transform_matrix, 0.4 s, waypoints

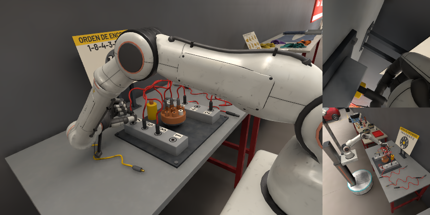R 731 -152 930, -35 -93 -13, 93 -36 4, 0, tips 25 51 153, 26 81 155, 9 64 89, -14 61 80, -31 60 72. Base. Camera 97 366 1328, 61 -67 -43, -76 -64 -7
matrix: 0.086 0.934 -0.348 0.731 0.103 -0.355 -0.929 -0.152 -0.991 0.044 -0.127 0.930; gripper: 0.000; thumb: 0.025 0.051 0.153; index: 0.026 0.081 0.155; middle: 0.009 0.064 0.089; ring: -0.014 0.061 0.080; little: -0.031 0.060 0.072
base: 0.000 0.000 0.000

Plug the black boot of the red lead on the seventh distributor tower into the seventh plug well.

matrix: 0.089 0.934 -0.346 0.731 0.107 -0.355 -0.929 -0.153 -0.990 0.046 -0.131 0.923; thumb: 0.029 0.076 0.140; index: 0.031 0.056 0.140; ring: -0.014 0.062 0.079; little: -0.030 0.059 0.073
base: 0.000 0.001 0.000
